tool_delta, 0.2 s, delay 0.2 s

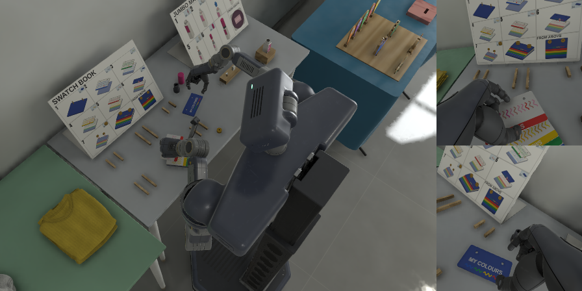R -34 1356 1065, -12 94 -33, -94 0 33, 31, tips 15 15 124, 15 79 126, 6 44 74, -10 41 66, -22 39 60. L -116 1353 768, 6 93 37, 99 0 -16, 29, tips 15 -22 124, 16 -86 126, 6 -45 62, -10 -43 55, -22 -42 51. Base. Camera 2226, 4 87 50, 100 -5 0

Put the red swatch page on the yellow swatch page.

R500500500500500500501t500500501i500500500m500500500r500500500l501501500 L498519522503502491485t501488497i500513499m500500500r500500500l501501501 B500500500
